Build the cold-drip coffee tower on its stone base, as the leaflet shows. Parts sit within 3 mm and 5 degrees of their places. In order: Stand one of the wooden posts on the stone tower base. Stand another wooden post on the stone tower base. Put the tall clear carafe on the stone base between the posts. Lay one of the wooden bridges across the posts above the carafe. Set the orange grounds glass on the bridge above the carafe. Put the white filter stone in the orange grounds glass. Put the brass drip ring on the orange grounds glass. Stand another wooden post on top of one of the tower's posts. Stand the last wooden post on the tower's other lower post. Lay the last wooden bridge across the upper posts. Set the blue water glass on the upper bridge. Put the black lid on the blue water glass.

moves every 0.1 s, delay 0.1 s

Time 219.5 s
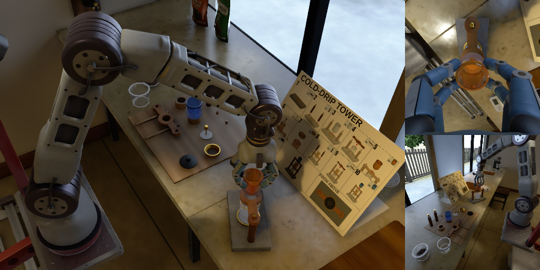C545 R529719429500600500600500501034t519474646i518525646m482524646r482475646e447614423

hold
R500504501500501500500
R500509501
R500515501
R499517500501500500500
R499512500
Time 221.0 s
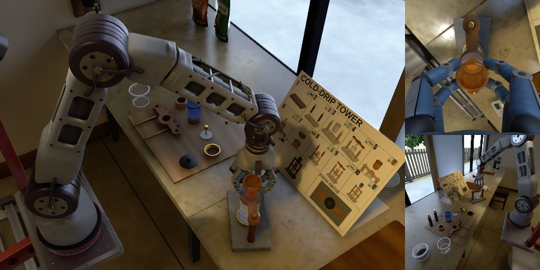C545 R529725430500600501600500500035t519474646i518525646m482524646r482475646e449615423

Rt501500500i500501500m500500499r500499500
Rt500499500m500501500
Rt500495500i500504500m500505500r500495500
Rt499492500i500508500m500509501r500492500
hold
Rt500497500i500505500m500505500
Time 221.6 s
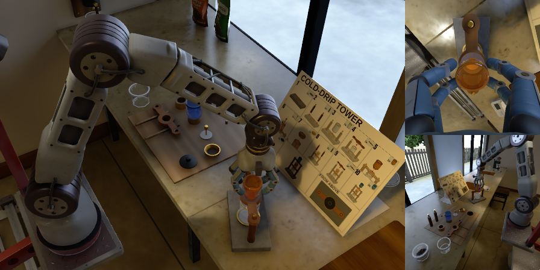C545 R530725429500600501600500500046t519468646i518530646m482530646r482470646e450615423

R500498500r500498501
R500489500t500501500i500500501
R499479503i500499500m500498500r500501500
R495472514499500500500t500505500i500495500m500495500r500505500
R490472529498500500500t500508500i500492500m500491500r500509500
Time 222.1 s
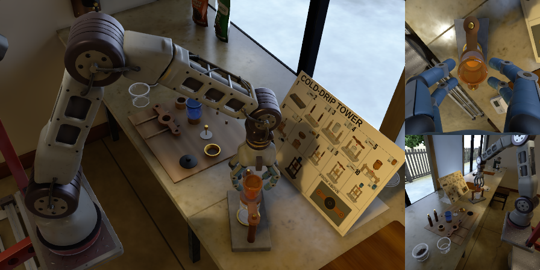C545 R529720430500600501600500500053t519465646i518534646m482534646r482466646e448614423

R485482543497500500500t500511500i500489500m500489500r500511500
R482496551496500500500t500511500i500489500m500489500r500512500
R480508555496500500500t500503499i500496499m500496499r500504499
R480512555496500500500t500508498i500488497m500488497r500512497
R480516554497500500500t500502500i500499500m500499500r500501500
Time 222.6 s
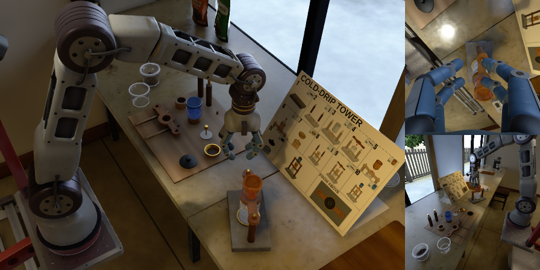C545 R521716454500600494600500500029t519478646i518522646m482522646r482478646e441612431

R480517554497500500500t500499501m500501501
R481518553497500500500t500505499i500493498m500493498r500507498
R481520553497500500500t500500501i500501501m500501501r500500501
R481522551497500500500t500502500i500498500m500497500r500503500
R481524551497501500500t500507498i500491497m500491497r500510497
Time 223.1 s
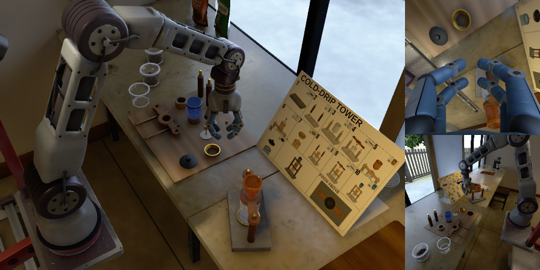C545 R512725481500599488600500500019t519482646i518517645m482517645r482484645e443615444

R482525550497501500500t500499500i500501501m500502501r500498501
R482527549497500500500r500496501
R483530547497500500500t500495502
R485531543498500500500
R489528531499500500500
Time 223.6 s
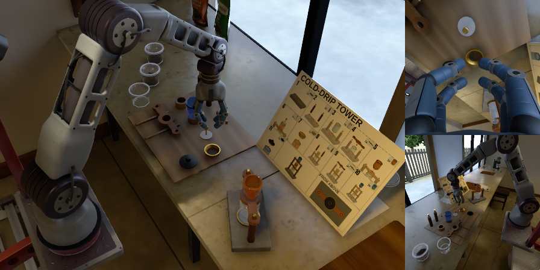C545 R504739506500598481600500499021t519481646i518518646m482518646r482482646e448623461

R493523518499500500500i500501500
R497514508
hold
hold
hold
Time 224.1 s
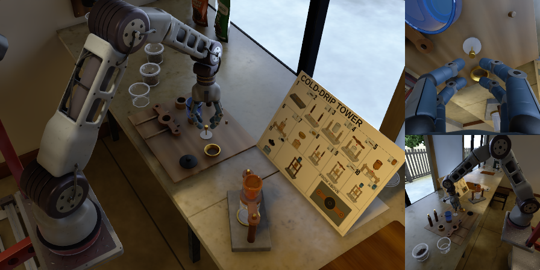C545 R502747513500598480600500499022t519481647i518519646m482519647r482481646e451629470

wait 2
R500507499
R500513499
R500517499500500501500
R500514500t500502500i500499500m500498500r500501500
R500511500t500506500i500495500m500495500r500504500
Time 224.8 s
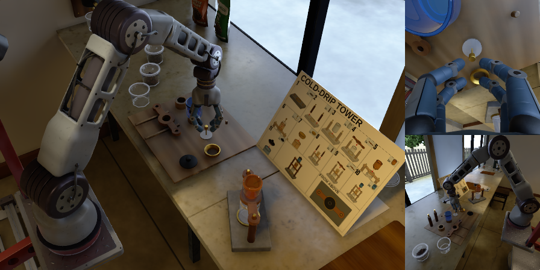C545 R502751512500598480600500499022t519481647i518519646m482519647r482481646e452631471

R500505500
Rt500506500i500495500m500495500r500504500
Rt500506500i500495500m500495500r500504500
Rt500506500i500495500m500495500r500504500
Rt500501499i500499500m500495500r500504500
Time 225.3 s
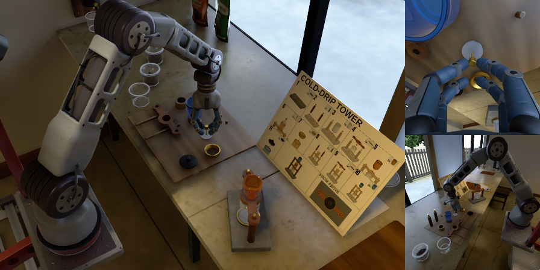C545 R502754512499598480600501499010t519488647i518514647m482513647r482486646e453632472

Rt500500499i500500499m500495500r500504500
Ri500500499m500495500r500504500
Rm500495500r500505500
Rr500505500
R500499500m500499500r500502500
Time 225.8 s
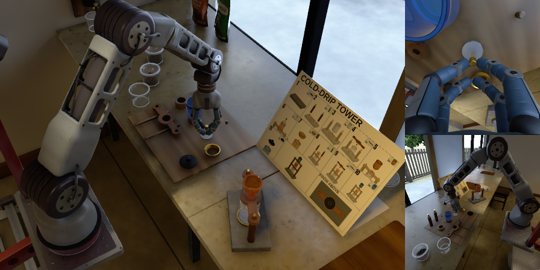C545 R502753512499598480600500499010t519488647i518514647m482506647r482491647e453632472

R500491499t500505498i500493497m500493496r500506497
R502481496t500509496i500487495m500487493r500512494
R506470485t500512495i500483493m500483491r500516492
R509465473r500515492
R512462464
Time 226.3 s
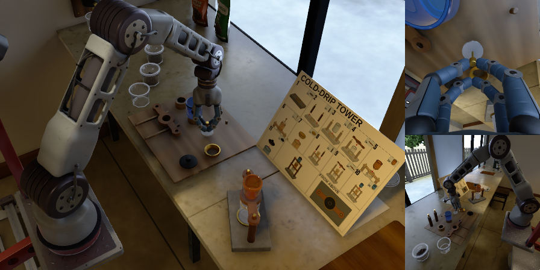C545 R503747510499598480600500499007t519489646i518513646m482505646r482493646e451629469

R514465460
R515467457
R515468456
R515470455
R516471455499500499500
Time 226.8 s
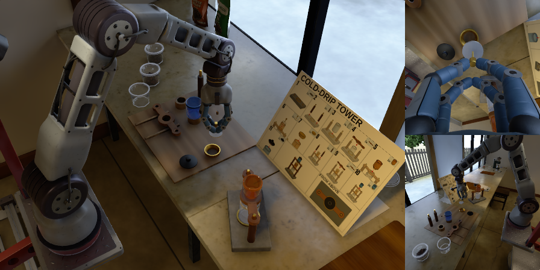C545 R509729489499598481600500499007t519490646i518513646m482504646r482494646e446619453

R516472454
R516472454
R516474453
R516475453
R517476452
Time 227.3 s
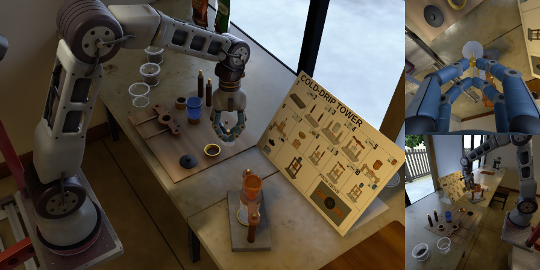C545 R516715466500598481600500499007t519490646i518513646m482504646r482494646e441613439

R517478452
R517479451
R517482450
R517487450500500499500
R516494453
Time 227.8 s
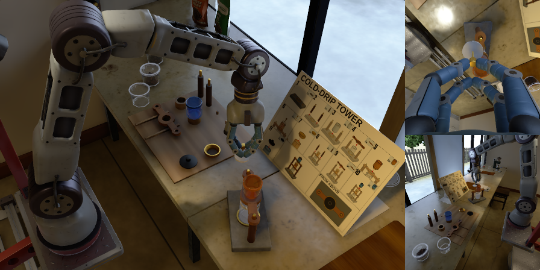C545 R524704441500598481600500499007t519490646i518513646m482504646r482494646e439611430

R512505465
R507513479
R503511492
hold
hold
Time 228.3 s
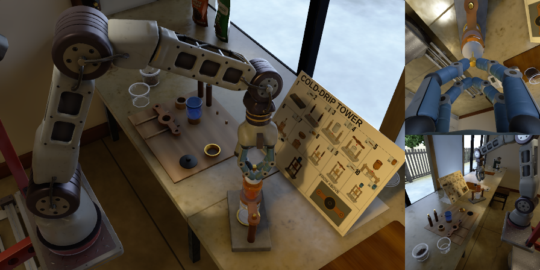C545 R529706425501598481600499499007t519490646i518513646m482504646r482494646e442612425

hold
R500504500500500501500
R500510500
R500517500500499501500
R500520500
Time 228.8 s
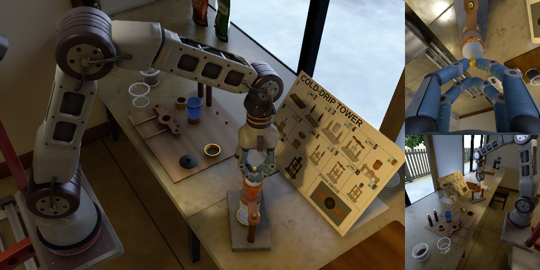C545 R529708425500598481600500499007t519490646i518513646m482504646r482494646e443612426

R500521500
R499521500
R500518500
R500515500
R500508500
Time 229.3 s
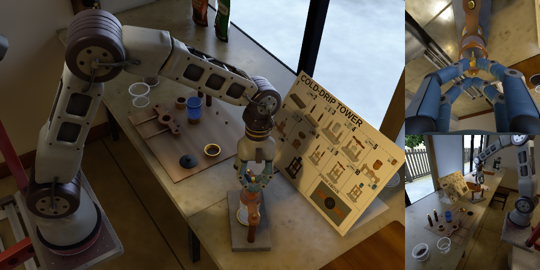C545 R529719425500598481600500500007t519490646i518513646m482504646r482494646e447614426

hold
hold
R500501500t500508497i500488496m500488495r500511495
Rt500503499i500496499m500496499r500504499
R500501500t500499500i500501500m500501500r500499500
hold
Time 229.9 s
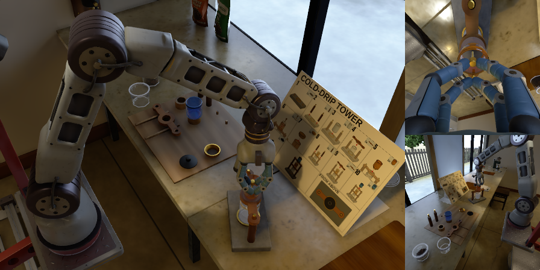C545 R529720425500598481600500500007t519489646i518513646m482505646r482493646e448614426

Rm500501499r500499499
Rt500499499i500501499
Rt500497500i500503500m500503500r500498500
Rt500496500i500504500r500497500
Rt500496500i500504500
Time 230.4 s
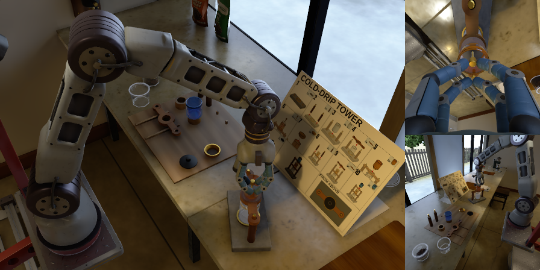C545 R529720425500598481600500500011t519487646i518515646m482508646r482491646e448614426

Rt500496500i500505500m500501500
R500499500t500496501i500506501m500501500
R499490501t500491501i500511501m500508500r500493500
R498481505t500486501i500516502m500513500r500489501
R493481521501500500500t500485500i500516501m500516500r500486500
R487489538503500500500t500490500m500515500r500486500
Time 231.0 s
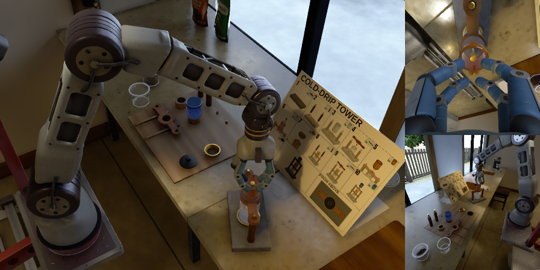C545 R529716426500598481600500500029t519478646i518524646m482515646r482484646e446613426

R483502549504501500500t500492500i500509500m500514500r500487500
R482513551505501500500t500494500i500507500m500512500r500489500
R482521552505500501500t500496500i500504500
R482524551504500501500i500501500m500504500
R482527550504500500500i500498500
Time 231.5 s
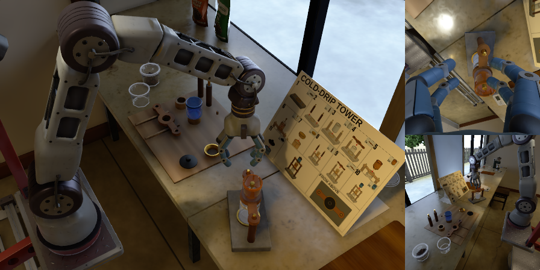C545 R521718449500599487600500499057t519465646i518538646m482534646r482467646e443613432

R482529548505500500500
R483530547505500500500
R484532547505500500500
R484534546504500500500
R484535544504500500500
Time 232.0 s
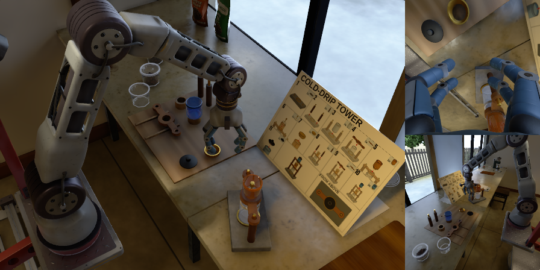C545 R513733474500600494600500499056t519464646i518536646m482535646r482465646e446616443

R485537542504500500500
R486537538504500500500
R490533527503500500500
R494525516
R498514506
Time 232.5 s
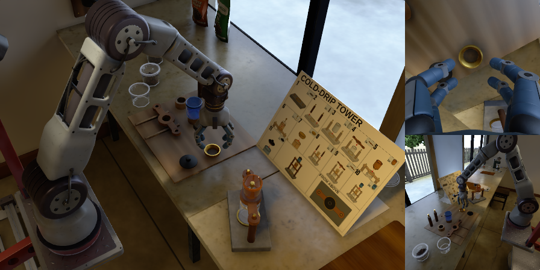C545 R507751495500600499600500499056t519464646i518536646m482535646r482465646e453623456

R499506502501500500500
R500500500
hold
hold
hold
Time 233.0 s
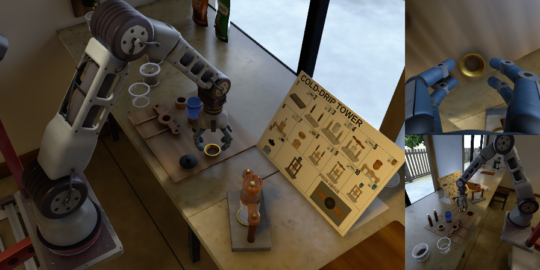C545 R506755496500600500600500499055t519464646i518536646m482535646r482465646e454625458

R500508500
R500516500
R500520500
R500516500t500501500i500498500m500498500r500501500
R500511500t500505500i500495500m500495500r500505500
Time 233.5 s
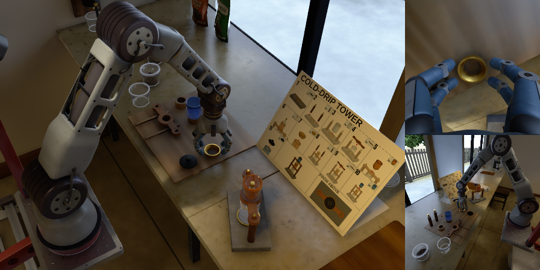C545 R506761496500600500600500499055t519464646i518536646m482535646r482465646e457627459

R500506500t500508500i500492500m500492500r500508500
Rt500511500i500489500m500490500r500510500
Rt500502500i500495500m500495500r500504500
Rt500507498i500488497m500488497r500511497
Rt500513496i500480493m500479493r500520494
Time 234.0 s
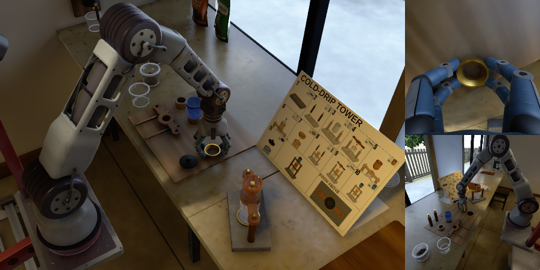C545 R506763496500600500600500499040t519472647i518529647m482528647r482472646e458629460

Rt500517495i500476492m500476492r500524492
hold
R500498500t499512496i500483495m500483495r500517495
R501490499t499510497i500486496m500486496r500515496
R502479496
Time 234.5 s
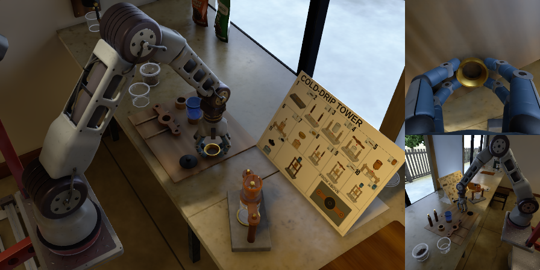C545 R506763496500600500600500499036t519473646i518526646m482525646r482474646e458629460

R506466486
R510459474t500511497i500485496m500484495r500516495
R514457465t500513496i500482495m500482494r500519494
R515459461t500515495i500480493m500479493r500521492
R516461459t499516495i500478493m500478492r500523492
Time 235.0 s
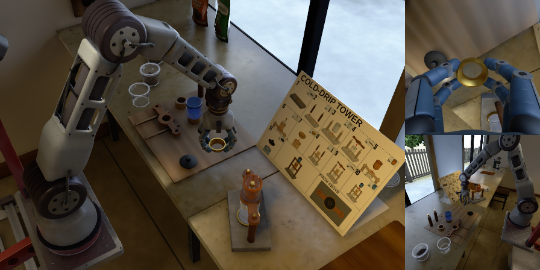C545 R510745485500600501600500499037t519473646i518526646m482525646r482474646e451621450

R516462457
R517464456499500501500r500522493
R517465455
R518467455
R518468454
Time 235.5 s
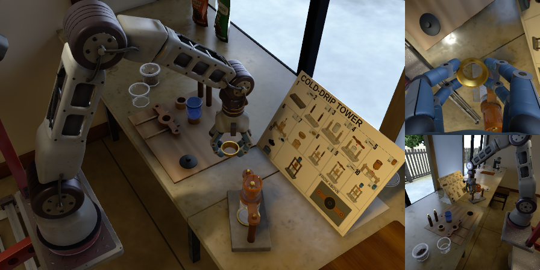C545 R518726462499600500600501499036t519474646i518526646m482525646r482475646e445614436

R518471452
R518474451
R519479450
R519487452
R514500464
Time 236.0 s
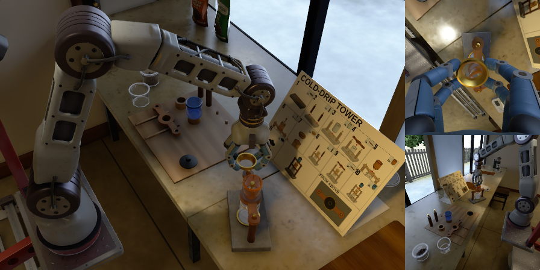C545 R527713438499600500600501499036t519474646i518526646m482525646r482475646e442612426

R508511479
R503511491
hold
Rt499512496i500482494m500482494r500518494
R500500501t499510497i500486496m500486496r500514496
hold
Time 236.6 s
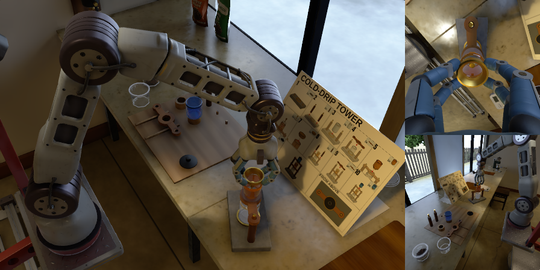C545 R530715429499600500600501499036t519474646i518526646m482525646r482474646e446613423

R500504501
R500508501
R500512501
R499512500
R499508500
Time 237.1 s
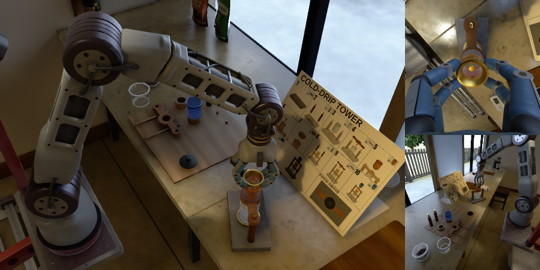C545 R530719430499600500600501499037t519473646i518526646m482526646r482474646e447614424

R500503500
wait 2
R500500500t500508498i500489497m500489497r500511497
R500501500t500503499i500496499m500496499r500504499
Rt500499500i500501500m500501500r500499500
hold
Rt500499500r500499500
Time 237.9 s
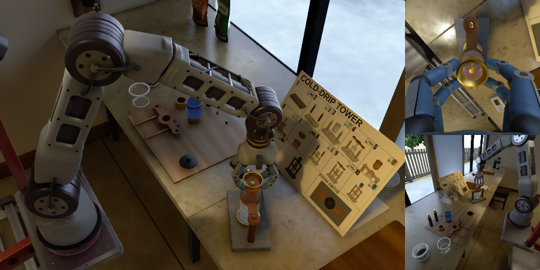C545 R530721430499600500600501499040t519472646i518528646m482527646r482473646e448614424

Rt500499500i500501500m500501500
Rt500497500i500503500m500503500r500497500
Rt500493500i500507500m500508500r500493500
Ri500507500m500508500r500491500
Rm500505501r500494501
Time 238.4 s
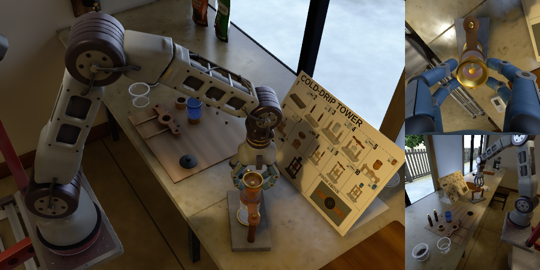C545 R530721430499600500600501499049t519467646i518532646m482532646r482468646e448614424

R500499500t500501501i500500501m500499501r500500501
R500492500t500505501i500494501m500494501r500506501
R500483502t500509501i500490501m500490500r500510500
R497478516t500505500i500494500m500494500r500505500
R493479534t500506500i500495500m500494500r500506500
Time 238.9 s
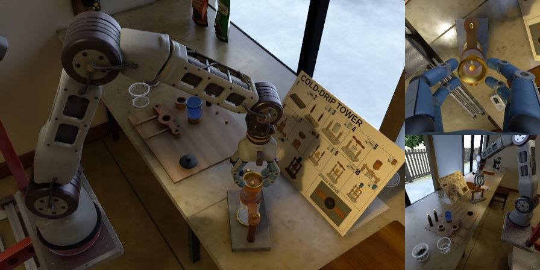C545 R529716430499600500600501499042t519471647i518529647m482529647r482471647e446614424

R489485548500501500500t500503499i500496499m500496499r500503499
R488490553t500508498i500489497m500489497r500511497
R488494555t500502500i500498500m500498500r500502500
R488497556t500504499i500495499m500494499r500506499
R488499556t500498501i500503501m500504501r500497501
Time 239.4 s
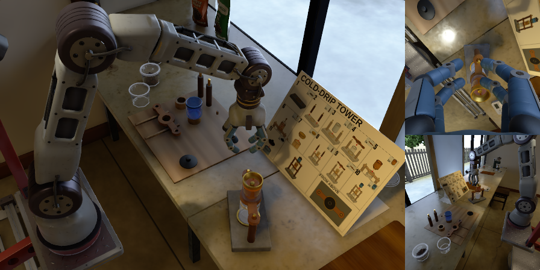C545 R525710455500600499600500498028t519478646i518522646m482521646r482478646e442612430

R487500556r500498501
R488501555
R487503555
R488504555
R487504555
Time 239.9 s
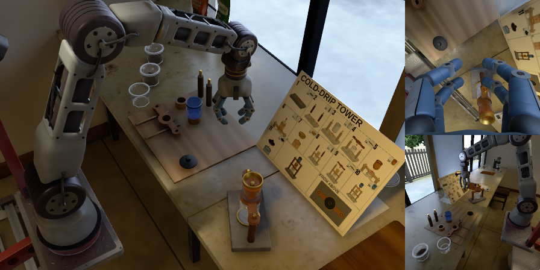C545 R519711484499600499600501498031t519476647i518523646m482524646r482476647e443614441

R488505556
R488505556
R488507555
R488508554
R488509554
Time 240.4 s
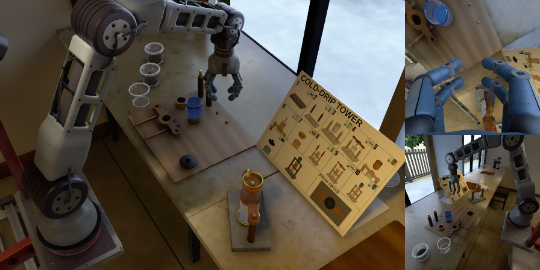C545 R513713512499600499600501498031t519476647i518524646m482524646r482476647e446619454

R488510555
R488512554
R488515553
R488519551
R489522548
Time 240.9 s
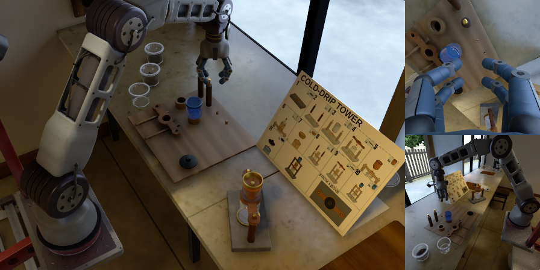C545 R508719540499600499600501498031t519476647i518524646m482524646r482476647e449629471

R492523535
R496521521
R498514509
hold
hold
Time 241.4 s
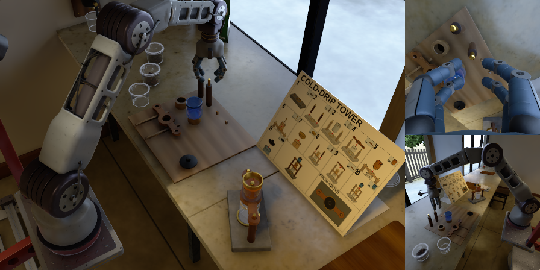C545 R505729553499600500600501498031t519476647i518524646m482524646r482476647e451639482

hold
hold
hold
R501513500
R501526500
R501534499500501499500
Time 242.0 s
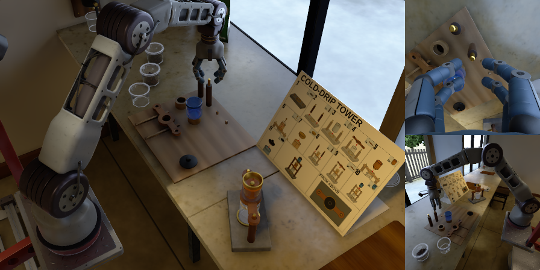C545 R505732553499600500600501498031t519476647i518524646m482524646r482476647e452639482

R500532499
R499527500
R499519500t500502500i500499500m500499500r500502500
R500511500t500505500i500496500m500496500r500506500
Rt500508500i500492500m500492500r500509500
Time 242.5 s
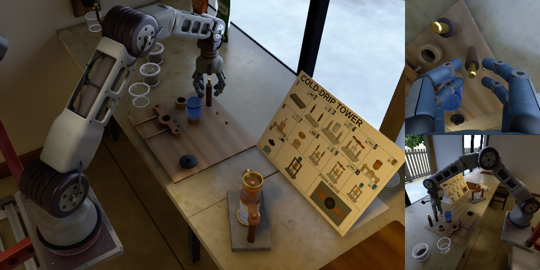C545 R505745553500600500600500497030t519477647i518523646m482524646r482477647e454643485

R500502500t500505500i500490500m500490500r500505500
R500500500t500505500i500496500m500496500r500506500
Rt499500500i500501500m500496500r500505500
Rt500505498i500494498m500495498r500507498
Rt500513495i500480492m500483493r500517492
